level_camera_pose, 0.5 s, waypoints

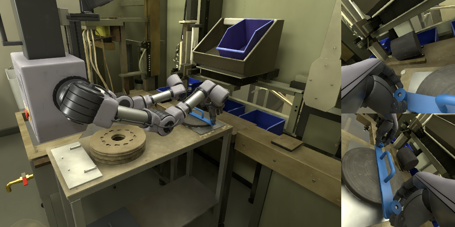R 244 519 1096, 11 99 9, 2 -9 100, 23, tips 14 28 124, 22 67 125, 5 66 124, -11 40 64, -27 38 58. L 89 517 1300, 12 99 8, -21 11 -97, 24, tips 14 -27 124, 22 -66 125, 5 -65 126, -11 -40 65, -27 -38 59. Base. Camera 578, 1 41 91, 100 -2 0
R561630524511599509502491600023t500500500i500500500m500500500r500500500l500500500 L522629575512599508479511403024t500500500i500500500m500500500r500500500l500500500 B500500500

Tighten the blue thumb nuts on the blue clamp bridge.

R561629524511599509502491600009t501510497i499492498m500497499r500501494l500500496 L522629575511599508479511403009t502486496i500506498m500506498r500500494l500500496
